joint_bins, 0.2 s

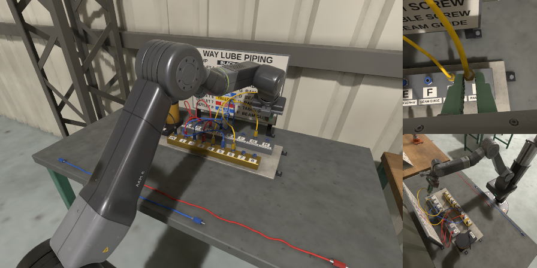R joints 9 50 45 8 53 -16, 811 -165 960, 53 3 -85, 6 -100 0, 13. Torso joints 350. Base. Camera 27 -307 1356, 74 42 -53, 49 -87 0

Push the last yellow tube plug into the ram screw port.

130 137 131 130 114 122 1 128 128 128 128
